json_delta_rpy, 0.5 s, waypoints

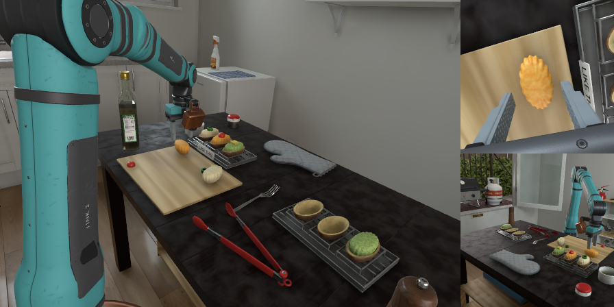R 467 508 80, 0 0 -100, 99 13 0, 59. Camera 140 -382 474, 47 77 -44, 87 -49 8

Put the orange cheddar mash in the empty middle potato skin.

{"arm": {"position": {"x": 0.0, "y": -0.5, "z": -33.6}, "rotation": {"roll": -0.1, "pitch": 0.0, "yaw": 0.8}, "grip": 0.46}}
